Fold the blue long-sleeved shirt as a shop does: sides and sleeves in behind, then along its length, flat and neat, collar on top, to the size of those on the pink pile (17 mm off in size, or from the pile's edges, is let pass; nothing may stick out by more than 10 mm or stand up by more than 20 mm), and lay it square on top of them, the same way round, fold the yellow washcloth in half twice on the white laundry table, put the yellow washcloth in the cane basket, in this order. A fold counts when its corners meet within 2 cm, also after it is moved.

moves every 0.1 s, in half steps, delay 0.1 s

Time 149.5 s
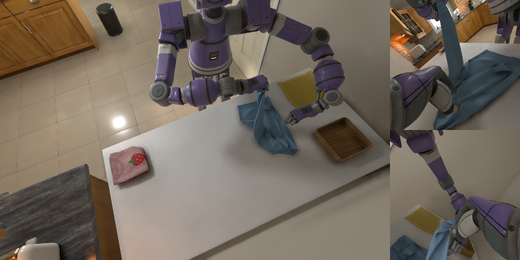C562 R560684401549586515582449527000t518541623i516557624m507545563r489543556e445667388 L604734379489599498598511516014t515473624i515432625m506456574r490460566e623666450

L470508450501514492500
L467512457500514493500
L466516458499514496500
L461520459499514496500
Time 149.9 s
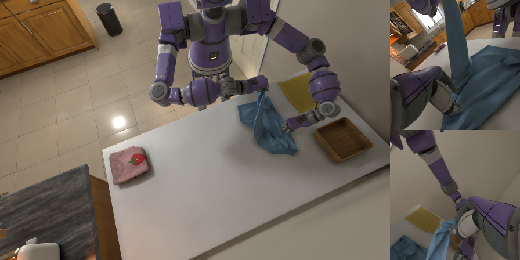C562 R560684401549586515582449527000t518541623i516557624m507545563r489543556e445667388 L597737370493600500600507505014t514473624i515432625m506456574r490460566e616669437

L458520462501512494500
L457524463501512494500
L459524469499512496500
L457524470499512496500
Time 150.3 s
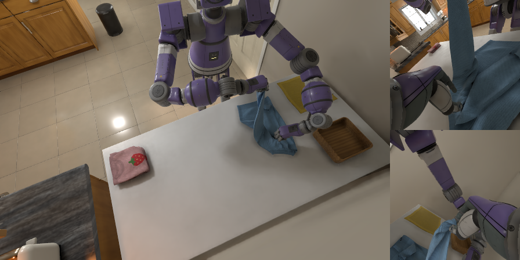C562 R560684401549586515582449527000t518541623i516557624m507545563r489543556e445667388 L588743362497600500600503496014t514473624i515432625m506456574r490460566e607672426

L459522473499510496500
L459524476499510496500
L463522481499508496500
L468518484499506498500
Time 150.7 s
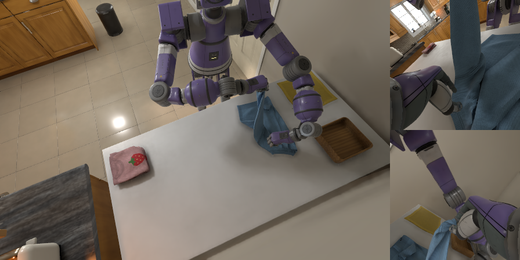C562 R560684401549586515582449527000t518541623i516557624m507545563r489543556e445667388 L580747358500600500599500489014t514473624i515432625m506456574r490460566e598674419

L480510490
L493504498500502500500
L500500500
hold
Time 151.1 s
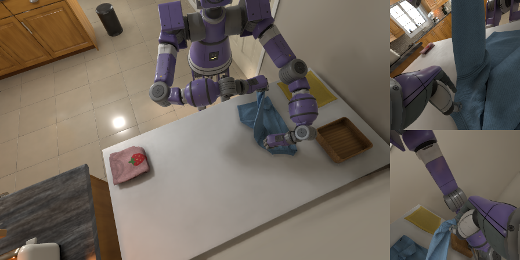C562 R560684401549586515582449527000t518541623i516557624m506545563r489543556e445667388 L578748356500600500599500487014t514473624i515432625m506456574r490460566e595675417

hold
L501508502
L502516503499500498500
L501518502
L503514500
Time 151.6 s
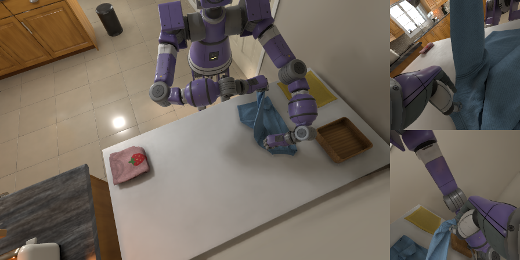C562 R560684401549586515582449527000t518541623i516557624m507545563r489543556e445667388 L578751357500600500599500487014t514473624i515432625m506456574r490460566e594676416

L500508500
hold
hold
hold
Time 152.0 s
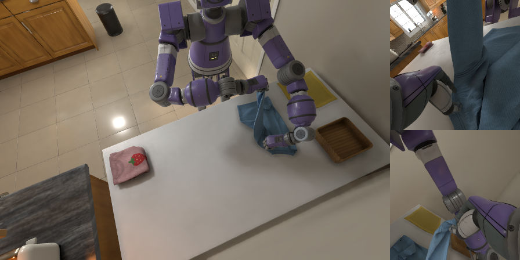C562 R560684401549586515582449527000t518541623i516557624m507545563r489543556e445667388 L578752357500600500599500487014t514473624i515432625m506456574r490460566e593676416

L500502500i500501500
L500504500
L500504500
L500504500
hold
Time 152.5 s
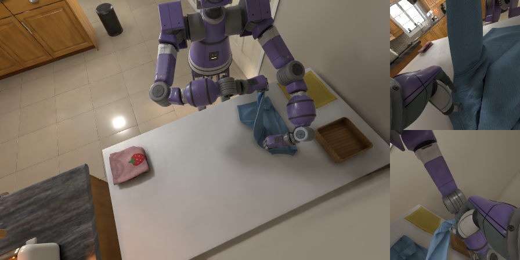C562 R560684401549586515582449527000t518541623i516557624m507545563r489543556e445667388 L578753357500600500599500487014t514473624i515432625m506456574r490460566e592676416

L500504500
hold
L500504500
hold
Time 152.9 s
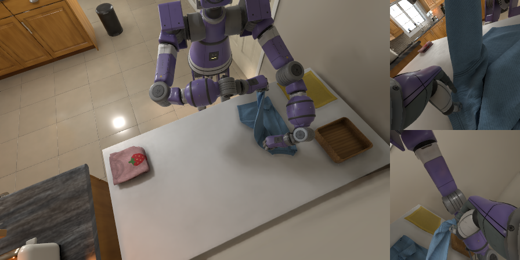C562 R560684401549586515582449527000t518541623i516557624m507545563r489543556e445667388 L578754357500600500599500487014t514473624i515432625m506456574r490460566e591677415

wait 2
Li499500500
hold
L501502502500498500500
R494500495 L502502499
R487502490500502503500 L502502496500496500500
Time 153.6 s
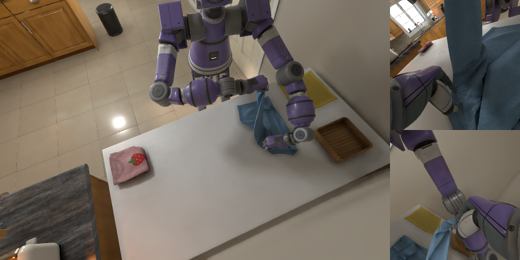C562 R559684400549586515582449527000t518541623i516557624m507545563r489543556e444667388 L578754357500600500599500488014t514473624i515432625m506456574r490460566e592677416

R481502485501504504500 L501502494500494500500i500501500
R478502484500504503500 L501502494500492500500
R477504483500504503500 L501502494500492500500
R477506483499506506500 L501502494500492500500
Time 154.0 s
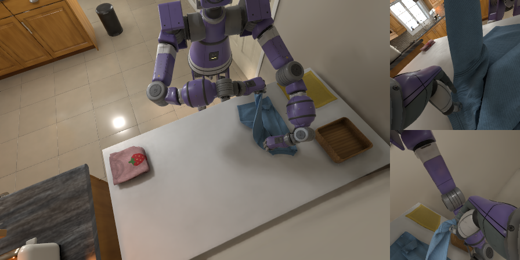C562 R555685397547587513584451524000t518541623i516557624m507545563r489543556e440666388 L578754356500600500600500493013t514473624i515433625m506456574r490460566e592677416

R475506481499506506500 L500502493500490500500
R473506481499506506500 L501502492500490500500t501501501
R470508480499506506500 L501502492500490500500i500499500
R469510479499506506500 L501502492500490500500
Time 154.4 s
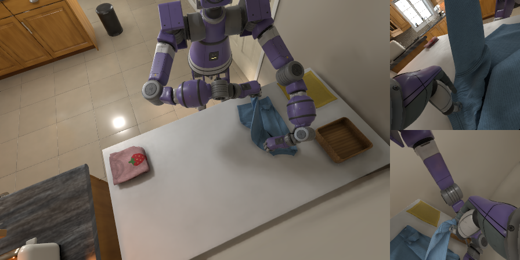C562 R549686392544589511587455520000t518541623i516557624m507545563r489543556e435665389 L578754354500600500600500500014t515474625i515433625m506456574r490460566e592677416

R469510479499506506500 L502502493500490500500
R469510479499506506500e474488505 L501502492500490500500
R467512480498506507500 L501502492500488500500
R465512481498506507500 L501502492500488500500
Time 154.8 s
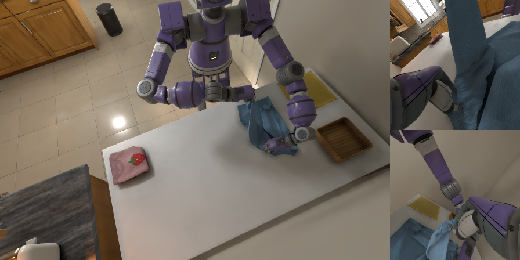C562 R542688388541591508589458517000t518541623i516557624m507545563r489543556e429663391 L579754353500600501600500507014t516474625i515433625m506456574r490460566e593677416

R465512481499508506500 L501502492500488500500
R464514482500508507500 L501502492498488501500t499501500
R465514484499506508500 L501502492498488501500i500499501
R465516484499506508500 L503502490500488500500
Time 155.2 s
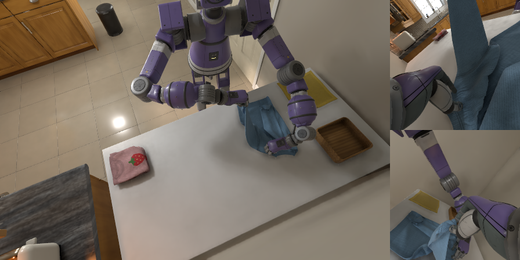C562 R534691384537593505592463512000t518541623i516557624m506545563r489543556e423662393 L579754351500600500599500516014t516474625i515433625m506456574r490460566e594677417

R465518484499506508500 L503502490500488500500
R466518485500506510500 L503502490500488500500
R466520485500506510500 L503502490500488500500
R466520485499506508500 L501502492500488500500i499500500
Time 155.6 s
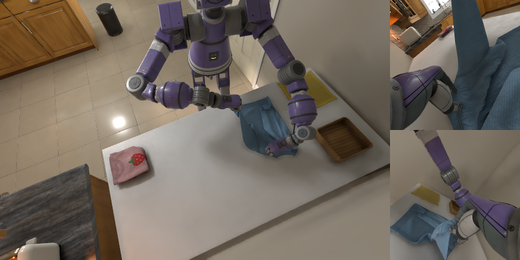C562 R526695381531595503595469508000t518541623i516557624m506545563r489543556e418661396 L579753349500600501597500525014t515474625i515432626m506456574r490460566e594678418

R468522487499506508500 L501502492499488498500t499500499
R468522487500504507500 L502502493499488498500i499500499
R470522487500504507500e484492509 L502502493500488500500
R470524487499506508500 L502502493500490500500
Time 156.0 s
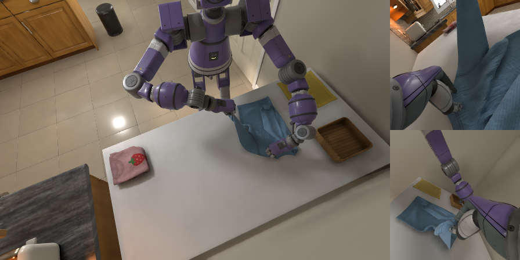C562 R519700378525597502597475504000t518541623i517557624m507545563r489543556e414661398 L580754348500600500594500533014t514474624i515433625m506456574r490460566e596678419

R472522489499506508500 L501502492500490500500t501500501i500499500
R473522491500504507500 L502502493500490500500t501498500i501503500
R476520491500504507500 L502500493500492500500t501491498i501509498m500500498r500500498
R477520493500504507500 L501502494500492500500t501485496i502515496m500500497r500500497
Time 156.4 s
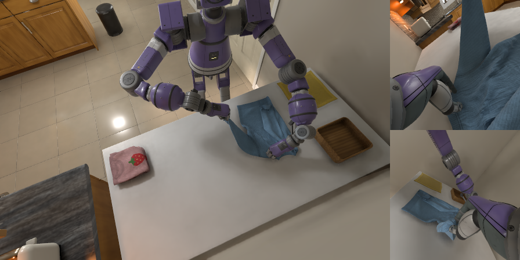C562 R513705376520598501598480501000t517541623i517557624m507545563r489543556e411660400 L580754346500600500592500540013t515473624i515434625m506456574r490460566e596678419

R480520493499504506500 L501502494500492500500t500490498i501510498m500500497
R480518493499504506500 L502500496500492500500t500498500i500502500m500500497r500500497
R482516496499504506500 L502498496498494501500t500503502i500496502m500500497r500500497
R485516497 L500500497500494500500m500500497
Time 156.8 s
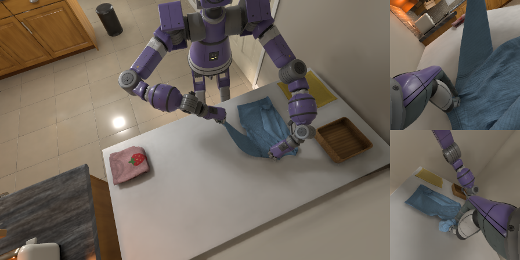C562 R507709374515599500599485497000t517541623i517557624m506545563r489543556e409661402 L581754345500600500589500546000t516464622i516444623m507456570r490459561e597678420

R490510497500502503500 Lt500503501i500497501m500500497r500499498
L500500497m500500499
Li499498501m500500501r500500501
Lt500502501m500500502r500500502
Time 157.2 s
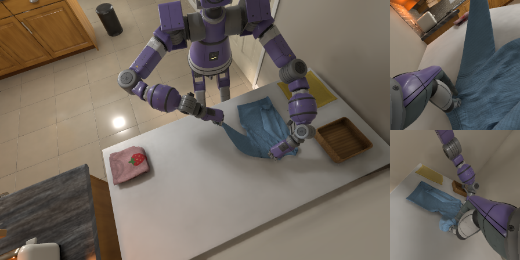C562 R506711374514599499599486496000t517541623i517557624m506545563r489543556e408661403 L581754345500600501588500547002t516466623i516441624m507456568r490459560e596678420

Lm500500503r500501503
hold
Lm500500502r500500502
Lm500500502
hold
Lr500500501
hold
L500498500m500500501
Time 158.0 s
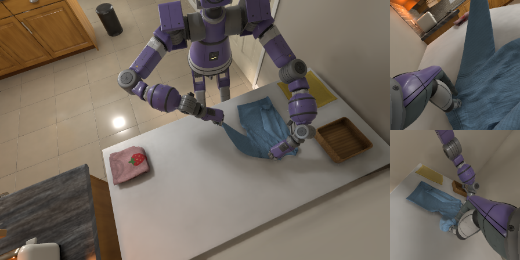C562 R506711374514599499599486496000t517541623i517557624m506545563r489543556e408661403 L581754345500600501588500547003t516467624i516441625m507456572r490459564e596678420

R499504496 L500492500t499503500i499497500r500500501
R500506493 L500486500t499504500i499495500m499500502r500501502
R500508493500502500500 L500482500t499504500i499494500
R497510492 L500482500t500503500
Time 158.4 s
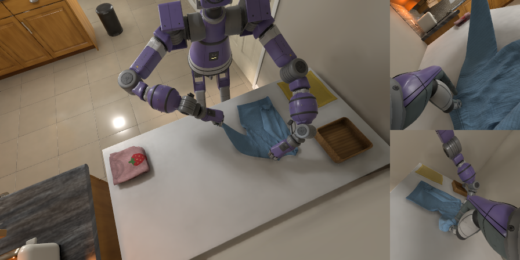C562 R506712373514599499599486496000t517541623i517557624m506545563r489543556e409661402 L581751345500600500588500547009t515471624i515437625m506456574r490460566e599677421

R496510491501502502500 L498484501t500502500
R497510490501502502500 L493486500t500503500i500497500
R499512488 L486488501498500501500
R499512488500502503500 L478490504t500503500i500496500
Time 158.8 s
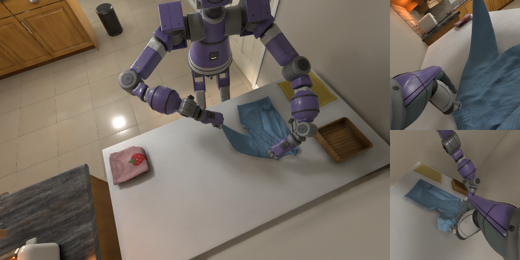C562 R505714370513599500599487494000t517541623i517557624m506545563r489543556e409662402 L579748345500600500588500547014t515474624i515433625m506456574r490460566e601675422

R496512488500504503500 L472492506
R496512488 L468492504t501503500i500497500
R496512488500502500500 L466494505
R498512487498502501500 L466496505t500502500
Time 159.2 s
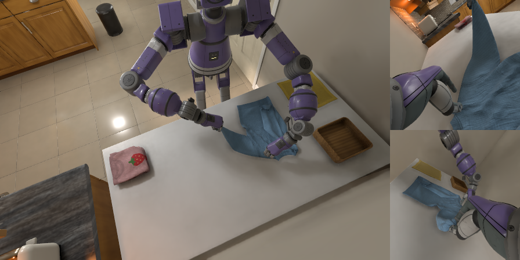C562 R505717368512599500599488493000t517541623i517557624m507545563r489543556e410663402 L572746346500600500588500547018t515476624i515430625m506456574r490460566e603675423

R498512487500504503500 L469498506
R496512488 L474502505i500499500
R496512488501502502500 L475504504
R497512490 L476506505
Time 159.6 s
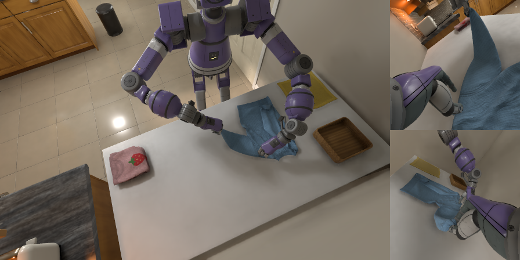C562 R504719365511599499599489491000t517541623i517557624m506545563r489543556e411664401 L567746347500600500588500547019t515477624i516429625m506456574r490460566e603675424

R497512490498502501500 L476508505
R497510490498502501500 L479510506t500501500
R498508491501502502500 L481512505
R498508491501502502500 L482512503
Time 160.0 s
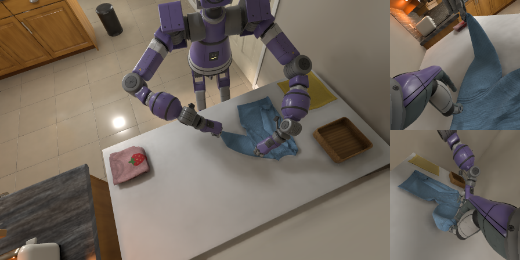C562 R503722363510600499599490489000t517541623i517557624m506545563r489543556e412665401 L562748348500600500588500547020t515478624i516429625m506456574r490460566e602677424

R498508491 L485510504
R498506494498502501500 L490506503
hold
L498502501
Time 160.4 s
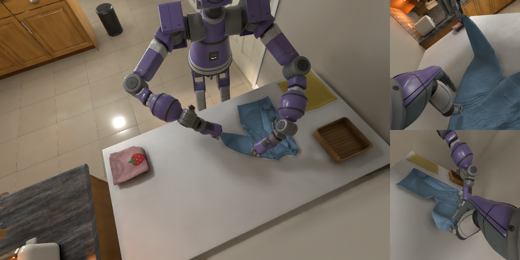C562 R503723362509600499599491488000t517541623i517557624m506545563r489543556e413665401 L559750349500600500588500547020t515478624i516429625m506456574r490460566e601677424

hold
hold
hold
L501504502499502498500
L504510505
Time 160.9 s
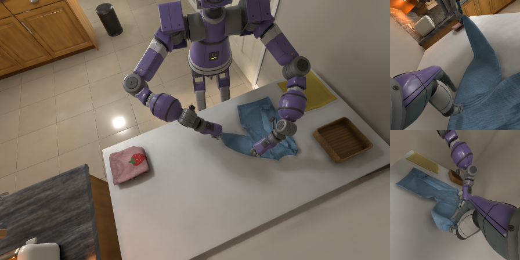C562 R503723362509600499599491488000t517541623i517557624m506545563r489543556e413665401 L559750349500600500588500547020t515478624i516429625m506456574r490460566e601678424

L504514505
L502512503
L500506503
hold
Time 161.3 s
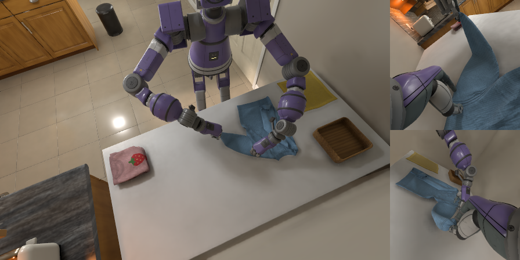C562 R503723362509600499599491488000t517541623i517557624m506545563r489543556e413665401 L560753350500600499589500547020t515478624i516429625m506456574r490460566e601679424

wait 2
L500502500
L500504500
L500506500
L500506500
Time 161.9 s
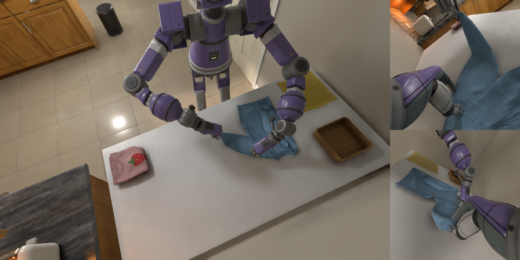C562 R503723362509600499599491488000t517541623i517557624m507545563r489543556e413665401 L560753350500600499589500547020t515478624i516429625m506456574r490460566e601679424

L500504500
L500504500
L500506500i499499501
Lt500498501i499500501
Lt500493499i500505499
Lt502478495i503520495m500500497r500499498
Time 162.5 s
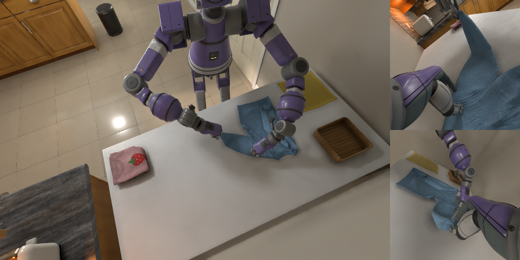C562 R503723362509600499599491488000t517541623i517557624m506545563r489543556e413665401 L560754350500600499588500547020t515478625i515429625m506456574r490460566e600679424

L500504500t503467489i504530489r500500497
Lt503471489i504527489m501500497
Lt502483494i503515494m501500497r500500497
L500502500t501491497i502508498m500500497r500500497
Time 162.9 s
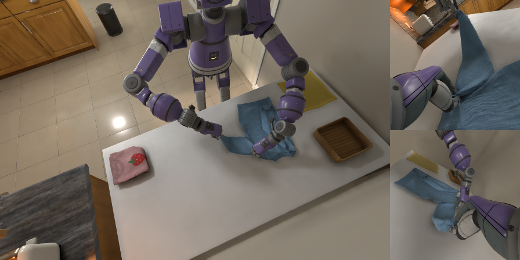C562 R503723362509600499599491488000t517541623i517557624m507545563r489543556e413665401 L560754350500600499589500547000t516461621i517445622m507456570r490460563e600679424

L500504500t500496499i500504499m500500497
L500506500t499498500i498502500m500500497r500500497
Lt499500501i498500501m500500497
Lt499501501i499499501r500500498
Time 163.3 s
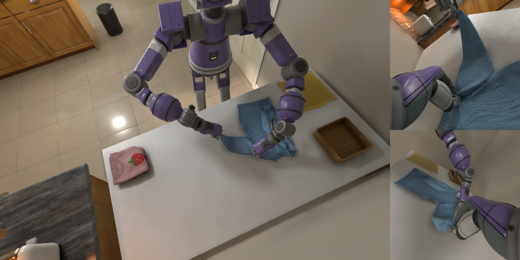C562 R503723362509600499599491488000t517541623i517557624m506545563r489543556e413665401 L560754350500600499589500547000t516461622i517444623m507456566r490460559e600680424

Lt499503501i499497501m500500501r500500501
L501506502t499507502i499494502m500499504r500500505
Lt499509502i499492502m500500505r500501506
L501504502t499509502i499492502m500500503r500500506
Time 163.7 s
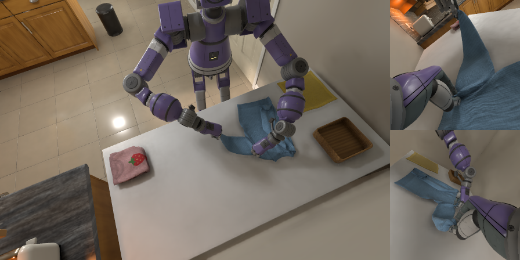C562 R503723362509600499599491488000t517541623i517557624m506545563r489543556e413665401 L559754349500600499589500547000t516464623i516442624m507456569r490460563e600679424

Lt499509502i499492502m500500502
Lt500503501i499496501m500500504
Lt500495499i500503499m500500503r500499499
Lt501488497i501510497m500500499r500500497
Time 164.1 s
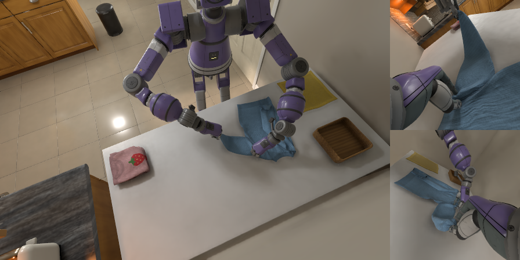C562 R503723362509600499599491488000t517541623i517557624m506545563r489543556e413665401 L559754350500600499588500547007t515469624i515437625m507456573r490460566e600679424

L503506500t502486496i502513496m500500497
L501504502t502485495i502514495m500500497r500500497
Lt503478490i504521490m500500497r500500497
Lt504472486i506526486m500500497
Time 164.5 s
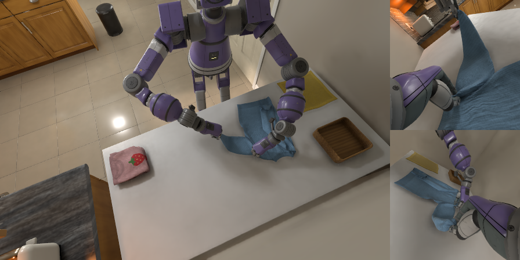C562 R503723362509600499599491488000t517541623i517557624m506545563r489543556e413665401 L560754350500600499589500547000t516460622i516444623m507456570r490460563e600679424

L500504500t504471485i506527485m500500497r500500497
Li506528485m500500497
Lt504471485m500500497r500499497
L500506500t504470485i506529484m500500497r500499497
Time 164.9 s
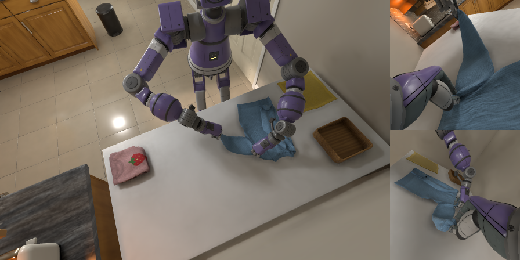C562 R503723362509600499599491488000t517541623i517557624m507545563r489543556e413665401 L560754350500600499589500547000t516460622i516445623m507456566r490459559e600679424

Lt504470484m500500497
Li506530483m500499498r500499498
Lt504469484
L501504502r500498499
hold
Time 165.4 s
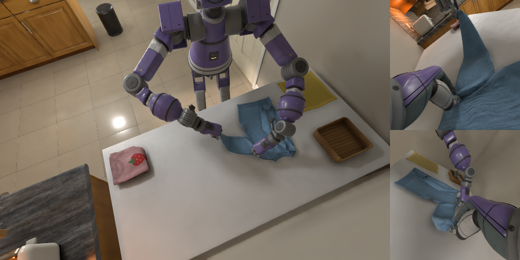C562 R503723362509600499599491488000t517541623i517557624m506545563r489543556e413665401 L560754350500600499588500547000t516459623i517444624m507455563r490457556e600679424

hold
Li506531483
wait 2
Lt504468483
Li506531482
R502500496 L502504499
R502500493 L500504497
R504500492502498499500 L502504496
R505500494 L504502495
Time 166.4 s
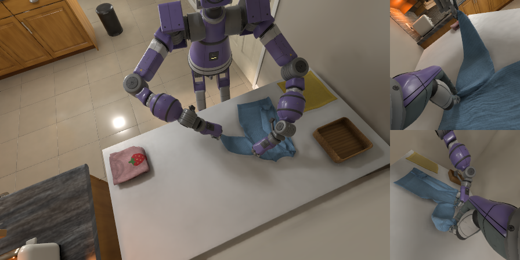C562 R503723361509600499599491488000t517541623i517557624m506545563r489543556e414666400 L560754349500600499589500546000t516460623i517444624m507455563r490457556e600679424

R505498494 L504502495
R504498495e504492495 L504500495
R505498494 L504498495
R505496494499498498500 L502498493
